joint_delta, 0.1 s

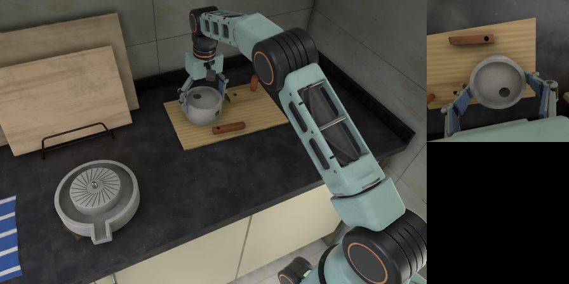R joints 9 56 -10 56 9 69 -5, 663 -157 49, -1 0 -100, 23 97 0, 118. Torso joints 237. Base. Camera 58 394 771, 47 -47 -74, -68 -74 4

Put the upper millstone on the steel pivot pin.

R474463484526508510481488 B500500500
